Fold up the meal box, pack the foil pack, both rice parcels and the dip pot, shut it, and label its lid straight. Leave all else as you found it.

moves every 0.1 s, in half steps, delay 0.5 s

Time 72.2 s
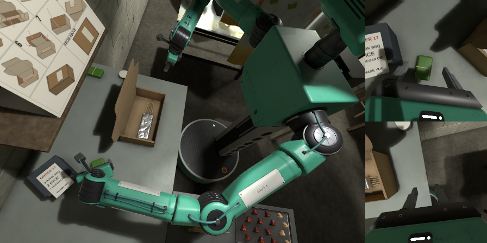C562 R519690422481598502514500599046e566617503 L453700284478587545590500544091e557642242

hold
hold
L501526494500500500493
L498552489500502500491
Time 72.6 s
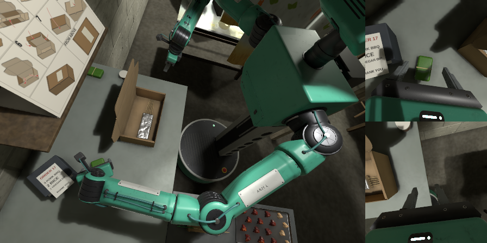C562 R518690422481598502514500599046e566617503 L453700285478587545590500544091e557642242

L499558492
L499546496
L502540498500500502500
L502534498
L504520499
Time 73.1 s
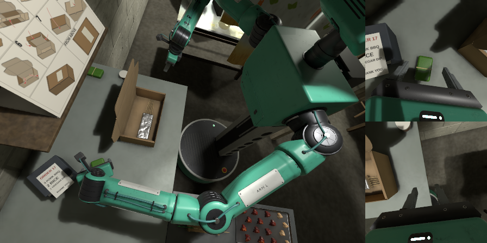C562 R519690422481598502514500599046e566617503 L453704284479587545590500544082e556644245

L504506501
hold
L502498498500500500469
hold
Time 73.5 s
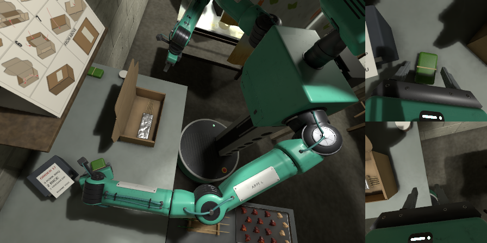C562 R518690422481598502514500599046e566617503 L452714283478587545590500543082e556648249

hold
hold
L504492499
L504470499
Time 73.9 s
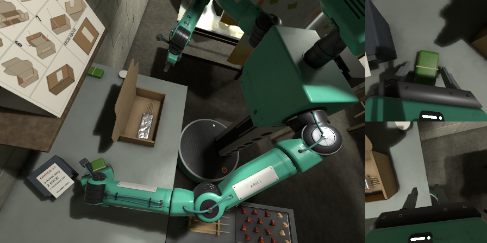C562 R518690422481598502514500599046e566617503 L453716283478587545590500543074e556649250

L502446498500500500496
L502432500e497470481
L502436500e497470483
L502458500
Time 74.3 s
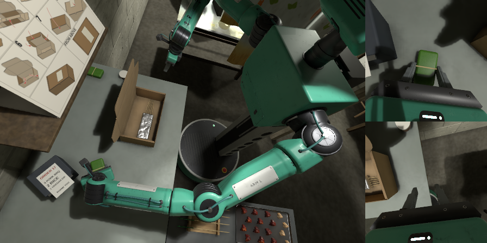C562 R518690422481598502514500599046e566617503 L453716283479587545590500543054e556649249

hold
hold
hold
hold
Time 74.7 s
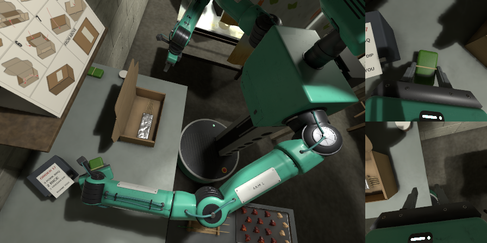C562 R518690422481598502514500599046e566617503 L453706283478587545590500543054e556643244

hold
hold
L504496499
L505496497
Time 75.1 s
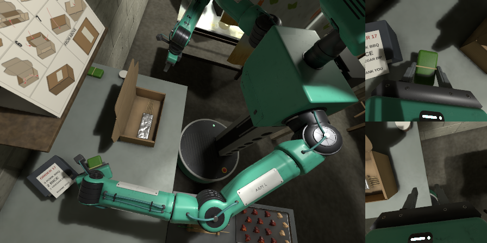C562 R518690422481598502514500599046e566617503 L453703283479587545590500543053e556643244

hold
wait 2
L534468494500486500500
L567440488502472500500
L597440481502466502500
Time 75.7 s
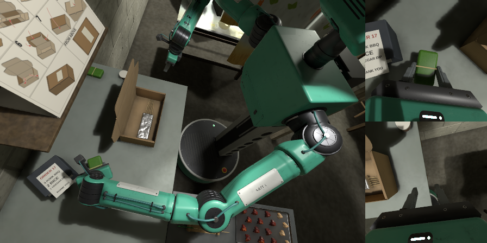C562 R518690422481598502514500599046e566617503 L453703283479587545590500543053e557643243

R504496499502500500526 L613462480502466500500e595488401
R487500506502502502500 L618480489502464500500e592488417
R463504514501502504535 L609488502502464498500e583490436
R442506518501502508500 L585494538502464498500
R425504519500502510500 L555496577500464498500
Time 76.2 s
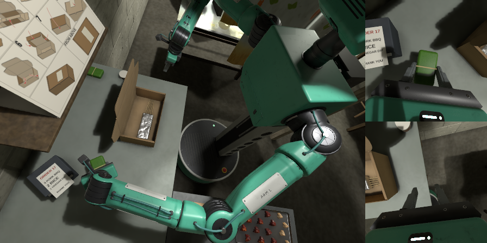C562 R518690422482598502514500599046e566617504 L461695281472587541584501555053e569641227

R403502517502502513500 L533498608500464500500
R383502517503502515500 L523498620500464500500
R370498513503502517500 L520498624502464500500
R366496512503504517503e448508460 L521498622502464500500
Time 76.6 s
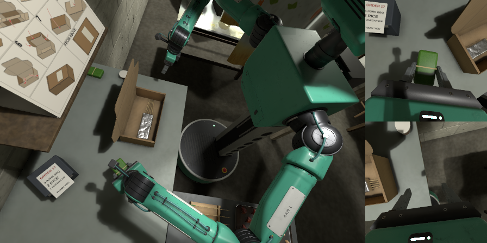C562 R513690423479598503515500599089e565618503 L485691280462586533566501575054e586640213

R367502506503504517500e443508453 L521500618500464500500
R370512499503502517500e439514444 L520504611500466500500
R374528487503502519500e435524433 L517524586502474500500
R379540474503504519500 L511550551502484500500
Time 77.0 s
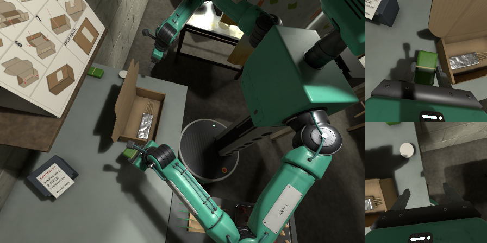C562 R491691427471595505516500599089e558620498 L491691303455587521543500590053e576646223

R382544464503502517500 L507564519e501528527
R381542460504502513500 L503562505
R379534460503502509500 L504552499
R379526460e436528371 L504540499500500500512
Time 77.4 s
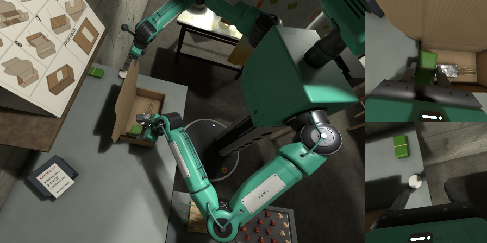C562 R462694428461592508519500598092e546622487 L495692328451587509519500598053e565655242

R414512470 L502522498
R464500485 L502506498
hold
hold
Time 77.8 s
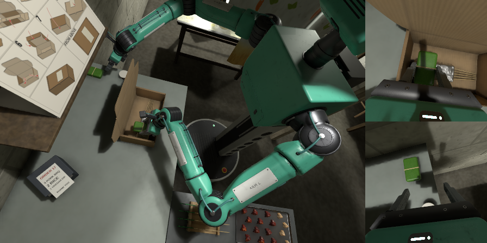C562 R436704421452587511521499598092e532630466 L496706332451587507514500599053e566661245

L502472500
L500438498
L500414498e477462494
L502412498500500500495
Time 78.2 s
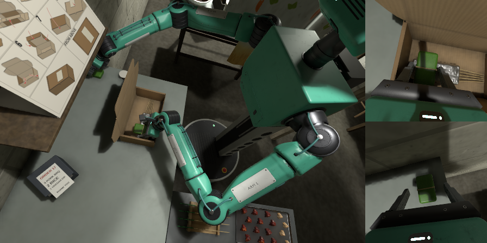C562 R421707417452587511521499598092e527632454 L496710332451587507514500599065e567662246

L502434464499500494500
L506468412497500483495
L506488377496500479500
L505492371496500477495e539462430
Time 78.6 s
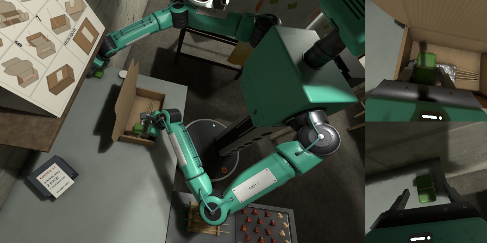C562 R421707417451587511521500598092e527632454 L496699332451587507514500599065e565658244

L507492373496498477500e538460436
L506492375496498477495e539466444
L506492375496500477500e538468450
L506490377498500477500e532468459
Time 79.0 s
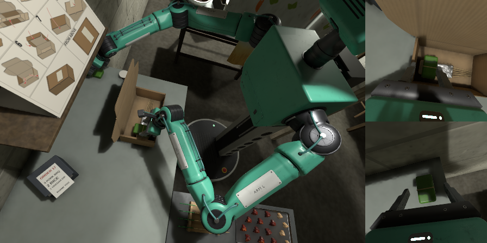C562 R421707417451587511521500598092e527632454 L497690317459591506515500599055e568651234

L506492412499500484500e519476475
L505496462
L503498496498500498500
hold
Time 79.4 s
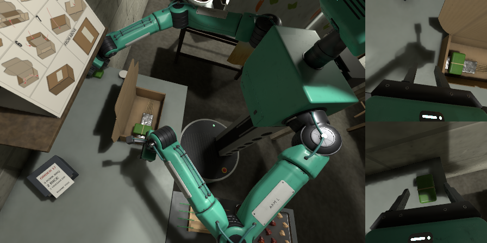C562 R421707417451587511521500598092e527632454 L497689293473596503514500599045e576643221

hold
hold
R498518498500500502490
R494538497
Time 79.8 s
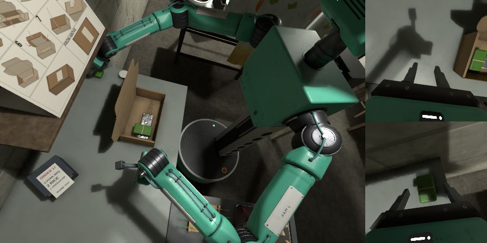C562 R421707417451587511521499598092e527632454 L498688278483598503514500599045e580640217

R496546499500500500500
R498538500
R502522500
hold
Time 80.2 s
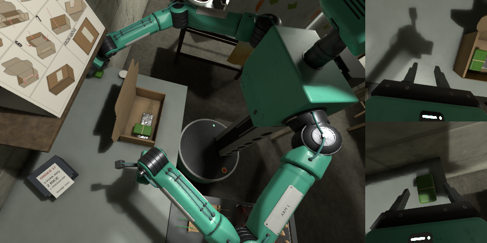C562 R421707417451587511521500598091e527633453 L498688278483599503514500599045e580640217

hold
R504498501500500500469
hold
hold
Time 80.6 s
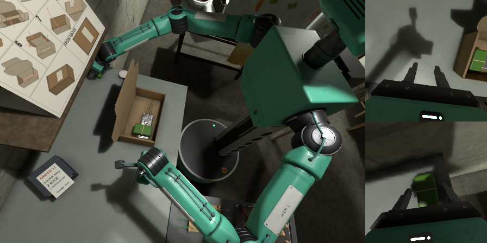C562 R420716416451587511521500598082e526638449 L498688278483599502514500599045e579640217

hold
R502492498
R502462498
R502434500500500500496
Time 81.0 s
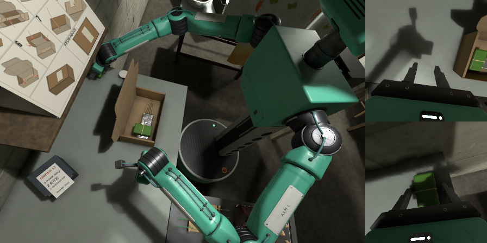C562 R420717417451587511521500598065e527638449 L498688278483598502514500599045e579640217

R504446503
hold
hold
hold
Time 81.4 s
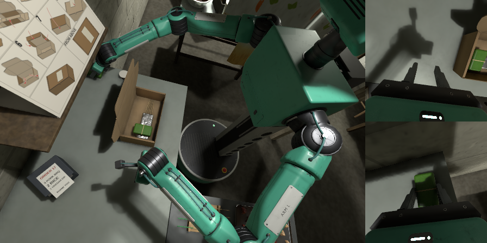C562 R420716416451587511521500598054e526636450 L498688278483599502514500599045e579640217

R502496500
hold
hold
hold
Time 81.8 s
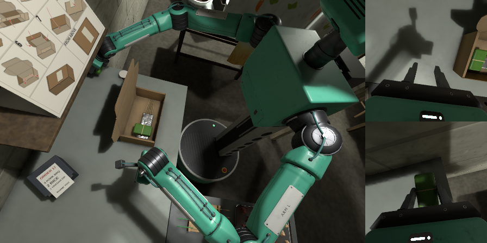C562 R420708416451587511521500598053e526634452 L498688278483598502514500599045e579640217

hold
hold
R554488516e519482554
R604478531
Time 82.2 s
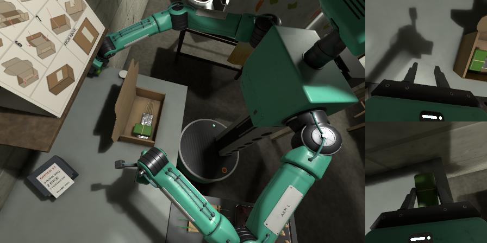C562 R420708417451587511521500598053e526634452 L498688278483599502514500599045e579640217

R627466541
R625460537
R620452534e561470590
R617448529500498498500e562466582
R618454523e560472570
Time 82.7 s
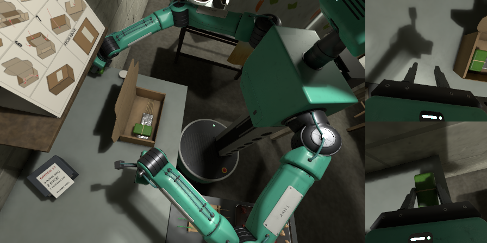C562 R430706420451586511521499598053e531630465 L498688278483599503514500599045e579640217

R621464514e562482562 L502498498
R628478503500498500500e559486553
R631492493e550492540
R632498487
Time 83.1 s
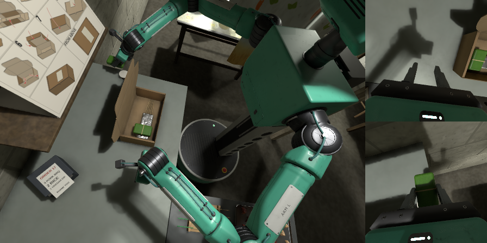C562 R459695427451586510520500598053e545624486 L498688278483599503514500599045e579640217

R631500485500498498500
R615498472
R590498453
R547500419e444524459
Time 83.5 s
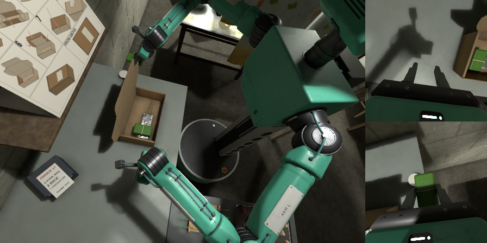C562 R485691428450586510519500598053e559621498 L498688278483599502514500599045e579640217

R508500390500498500500e408532424
R486498374e394532403
R483498371500498500500e400532392
R483496371e409530384
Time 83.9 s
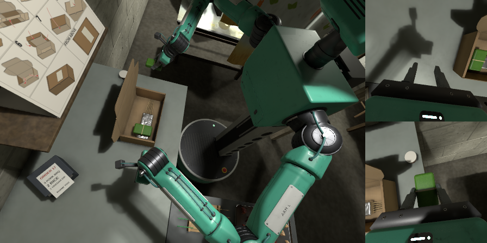C562 R505691422450586509518500598053e564622501 L498688278483598502514500599045e579640217

R485496371500498500500e420526382
R485498371e431524378
R482498373e443522378
R482500375498498502500e455518380
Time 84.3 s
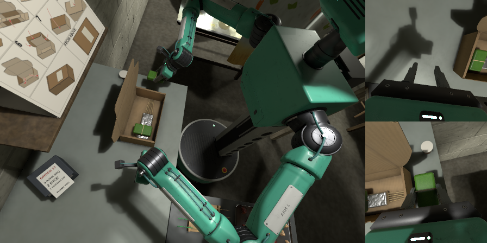C562 R504692397451587509517499599053e543629483 L498688278483599502514500599045e579640218

R484508385498496502500e467518390
R491530417e482524418
R494552452e497530449
R499562484
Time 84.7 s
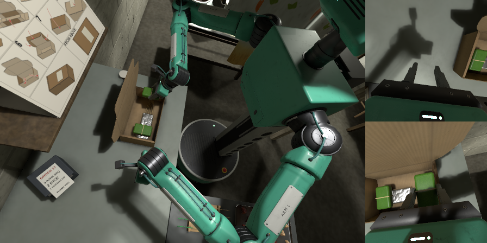C562 R499692366451587509516499599053e528634456 L498688278483599502514500599045e579640217

R500562500
R501552504
R502536502500500500512
R502518502
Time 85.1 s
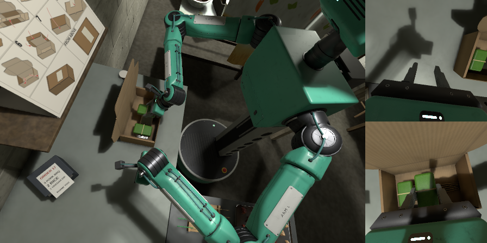C562 R497698350451587508515499599053e524639438 L498688278483598503514500599045e579640217

hold
hold
hold
L502498502
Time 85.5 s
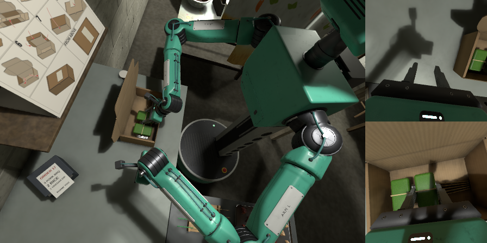C562 R497709350450586508515500599063e526645436 L498688278483598503514500599045e580640217

R502492502
R502462502e492478501
R502430500e485462503
R502412500e485458503
R504418511500500498505e490462512
R510446559499500496500e505468560
